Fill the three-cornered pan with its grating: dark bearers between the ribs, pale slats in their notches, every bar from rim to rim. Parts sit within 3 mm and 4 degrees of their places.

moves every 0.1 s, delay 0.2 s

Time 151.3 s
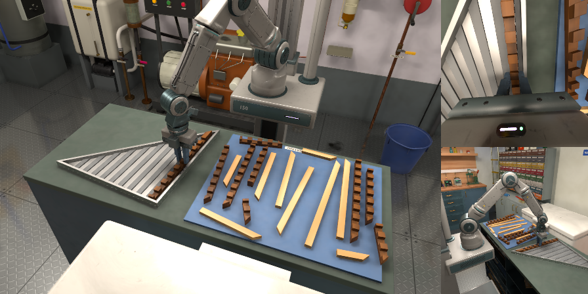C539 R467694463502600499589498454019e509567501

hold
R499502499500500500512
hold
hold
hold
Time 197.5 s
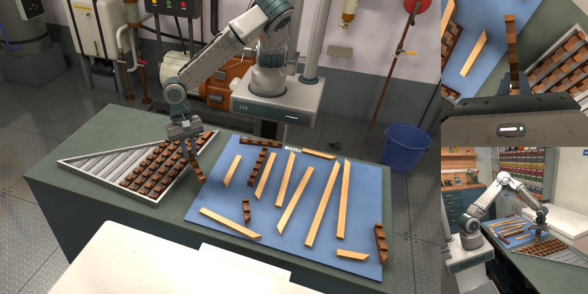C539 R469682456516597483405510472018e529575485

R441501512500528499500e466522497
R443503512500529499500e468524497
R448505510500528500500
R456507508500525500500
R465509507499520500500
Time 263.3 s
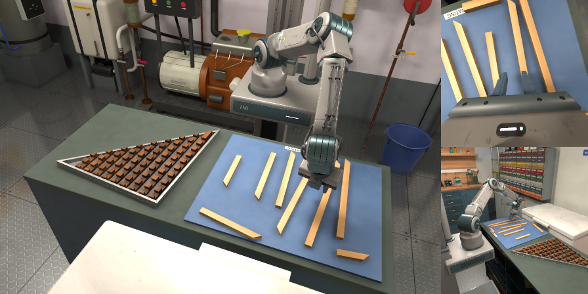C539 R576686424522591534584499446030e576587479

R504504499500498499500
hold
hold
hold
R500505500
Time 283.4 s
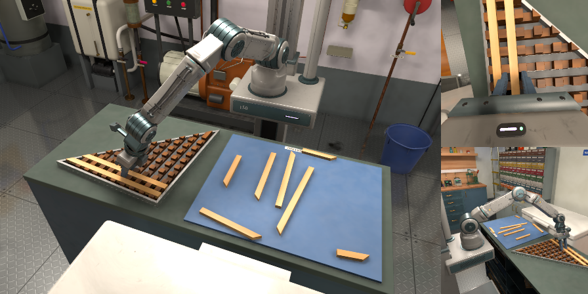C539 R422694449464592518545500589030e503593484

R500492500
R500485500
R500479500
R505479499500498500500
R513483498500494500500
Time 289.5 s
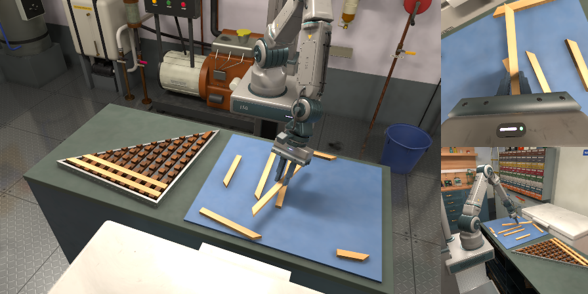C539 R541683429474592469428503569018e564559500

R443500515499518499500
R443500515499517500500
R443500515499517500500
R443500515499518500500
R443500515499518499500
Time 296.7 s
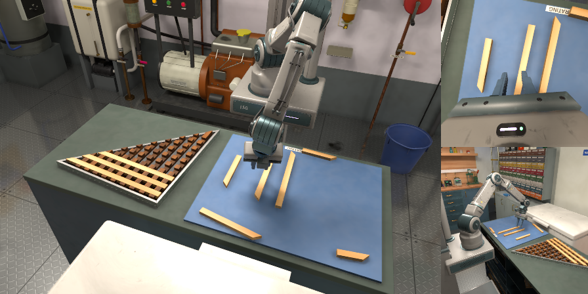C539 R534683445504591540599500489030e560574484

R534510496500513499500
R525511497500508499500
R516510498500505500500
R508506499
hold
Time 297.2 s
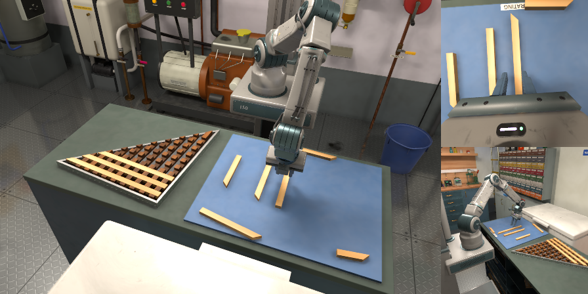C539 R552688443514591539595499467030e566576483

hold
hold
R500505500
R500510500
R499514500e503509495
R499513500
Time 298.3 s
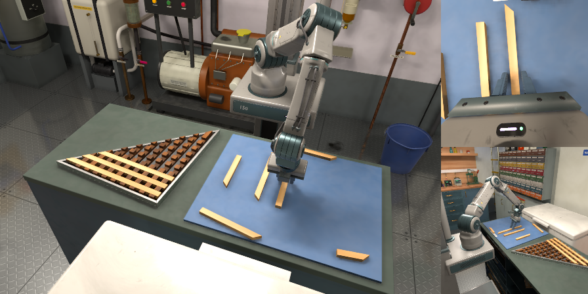C539 R553695442514591539594499466030e568581480

R500500500
hold
hold
R500499500
R500494500
R500488500
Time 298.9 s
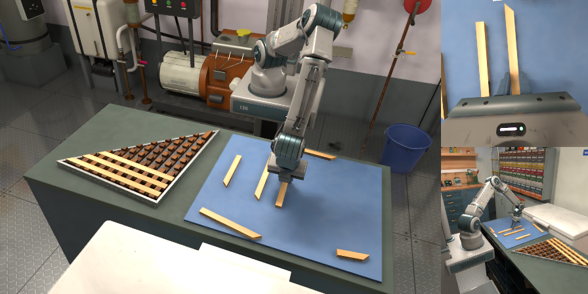C539 R553695442514591539594499466018e568581480

R500481500
R498477500500499500500
R491479502500495500500
R481484504500491501500
R469490506500486501500
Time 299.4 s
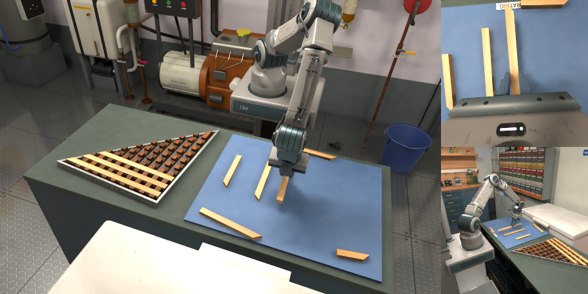C539 R552686443513591539595499469018e567576484

R459493507501482502500
R450497508501480502500e489498499
R444499509500480502500e487499498
R441500511500480502500
R440499511500480502500
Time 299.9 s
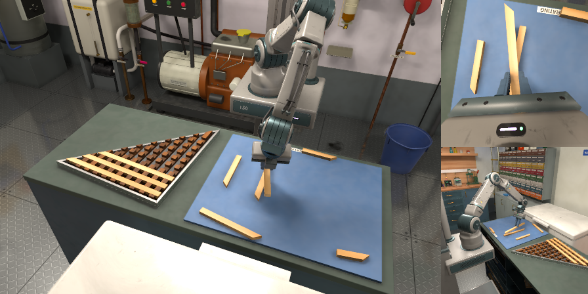C539 R534683446501591541600502495018e563574484

R441499510500480503500
R441500510500480503500
R442500511499480502500
R441500511499480502500
R441499510499480502500e480497502
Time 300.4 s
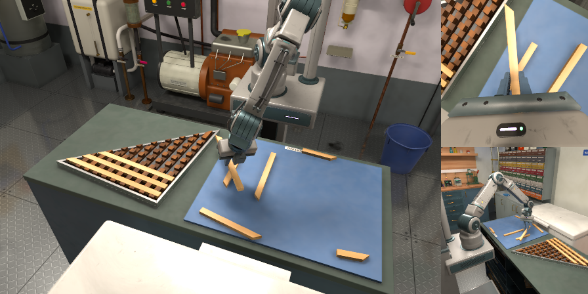C539 R505683451484591538596505529018e553573484

R442499510499480502500
R442499510499480502500
R441500511499480502500
R441501511499480502500
R442501510499480501500
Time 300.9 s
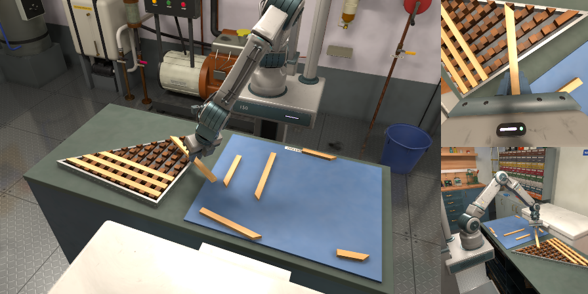C539 R472683456469591526578509562018e539571486

R445502510498480501500
R449503509498481501500
R458505508498483501500
R466506506499486501500
R475507504499491501500
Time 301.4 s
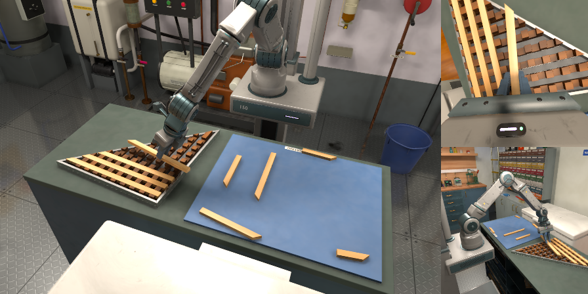C539 R446685461461591512553512584018e521571491

R484506502499495501500
R492503501
R497500501500499500500
hold
hold
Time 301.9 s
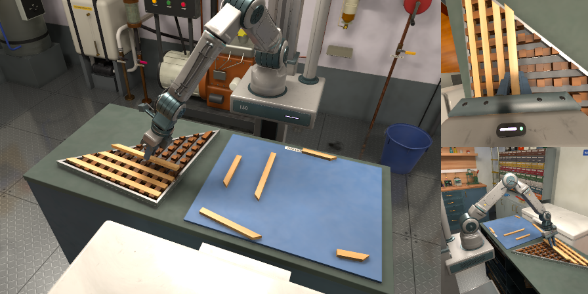C539 R438687462459591507545513588018e515572493

hold
R501504500
R501507499
R501508499
R501506500
R501504503
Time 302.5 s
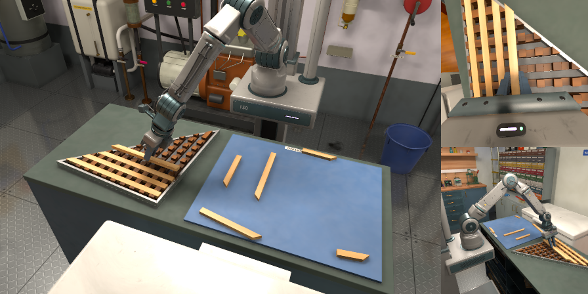C539 R438689462459591507545513589018e515573492

R501502504501500500500
R501503501507501498500e501509492
R500505498512501495500
R500506497510500496500
R500504499
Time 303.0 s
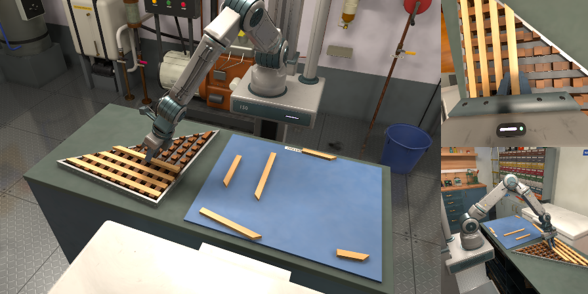C539 R439690463460591510545510589018e515574491

R501504499500500500500
R502504499500500499500
R501503499
hold
hold
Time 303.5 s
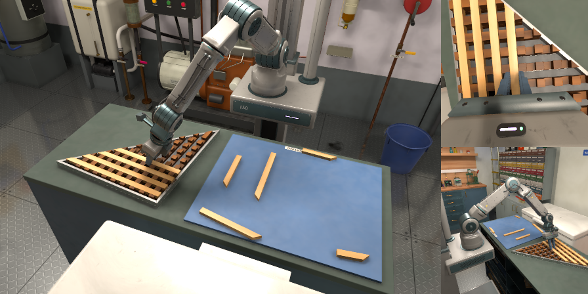C539 R439693462464591519545500589018e513579488

R500502500499500499512
hold
hold
hold
R500496500
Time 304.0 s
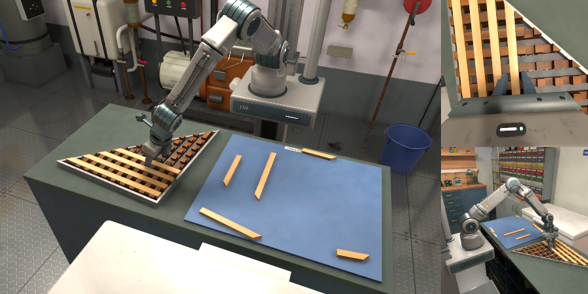C539 R439693462465592518545500589030e513579488

R500491500
R500485500
R500481500
R504480500500502500500
R512483499500507500500
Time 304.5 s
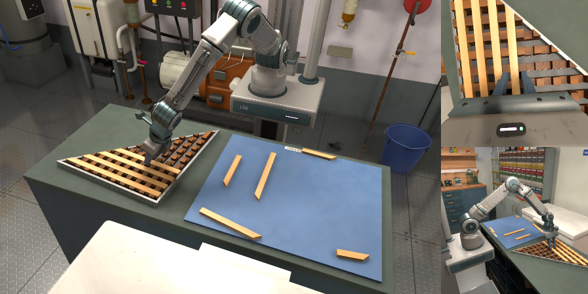C539 R439690462465592518545500589030e513577489

R522488498500512501500
R531493496500517501500
R539497495501519500500
R546499495501520500500e528500490
R550500495500520500500e530500491
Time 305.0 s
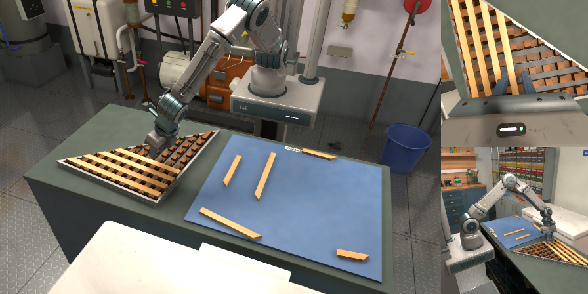C539 R447683461467592523558501582030e520573490

R551500494500521500500e529499493
R550500494500521499500e525499494
R550500494500520499500
R551500495500520500500
R551500495500520500500
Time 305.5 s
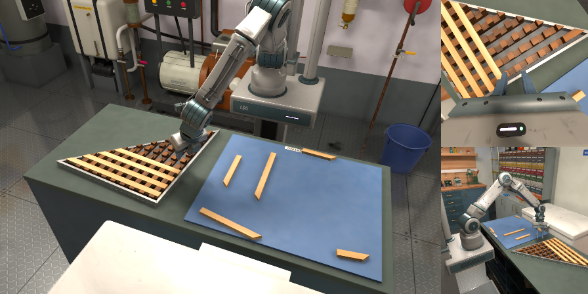C539 R473683458479592534585500553030e536572486

R551500495500520500500
R550500494500520499500
R551500494500521499500
R550500494500521499500
R551501495500520500500
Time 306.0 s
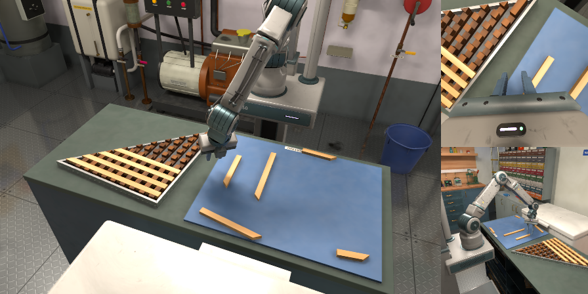C539 R497683456490592539597500525030e545571485

R551502495500520500500e521500501
R549504495500520499500e520502500
R546505495500520499500
R540507496500519499500
R533509496500516499500
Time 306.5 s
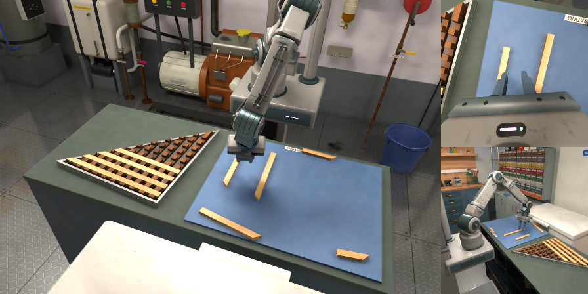C539 R524684453506591540599500486030e556571486

R525511497500512500500
R517511498500507500500
R511507499
R504503500500501499500
hold
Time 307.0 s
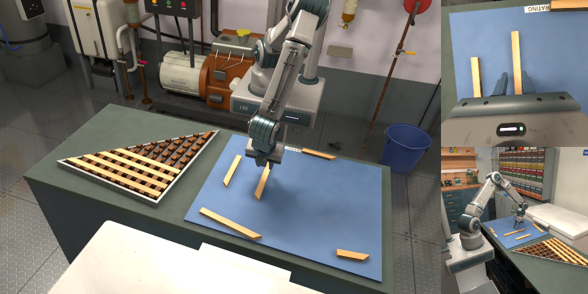C539 R537688452514591538594500465030e559573485

R499500500
hold
R500501500
R500506500
R500511500
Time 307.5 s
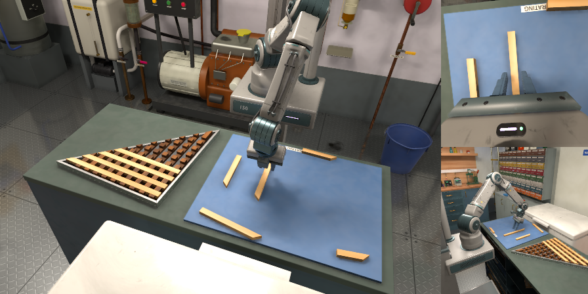C539 R538689451515591538593499464030e559573485

R500513500
R500513500
R500509500
R500506500
hold
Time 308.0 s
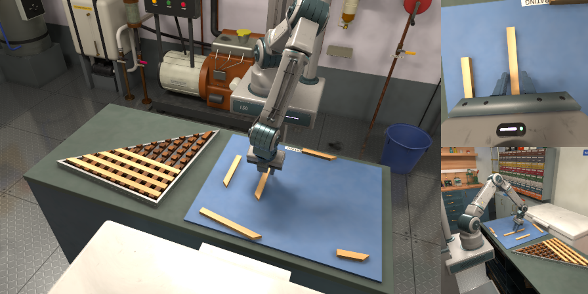C539 R539694452516591538593499465030e559576482

hold
R500500500500500500470
hold
hold
hold
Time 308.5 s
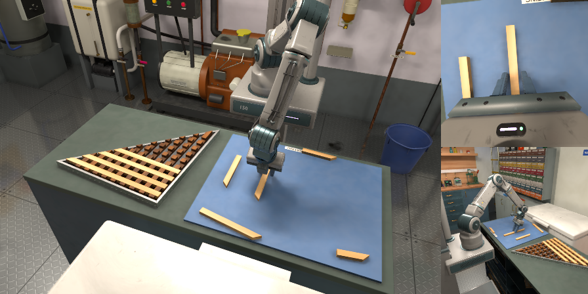C539 R539695452516591538593499465018e559577482

R499499500
R499494500
R500487500
R500480500
R499477501500501500500
R493479501500505500500
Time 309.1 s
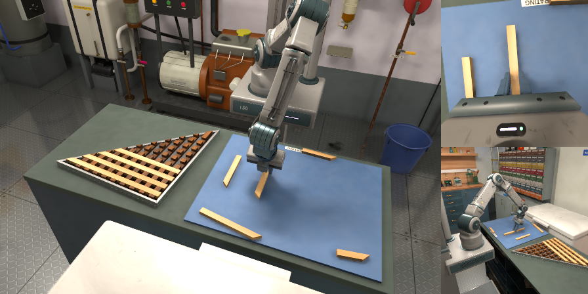C539 R539692451515591538593499465018e559575483

R487484503500510500500
R477490505500515499500
R469494506499519498500e481497501
R462497508499521498500
R459499509499521499500
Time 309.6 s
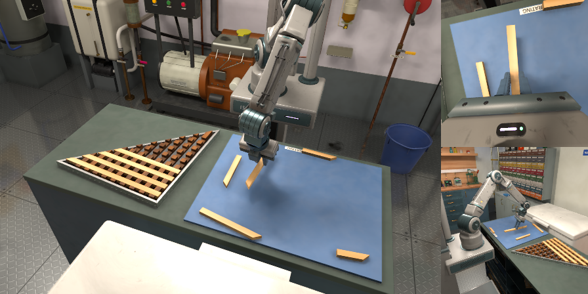C539 R530683453523591534585498447018e553570487

R457500509499521499500
R456500509499521499500
R456500509499521499500
R456500509498521500500
R456500509498521500500
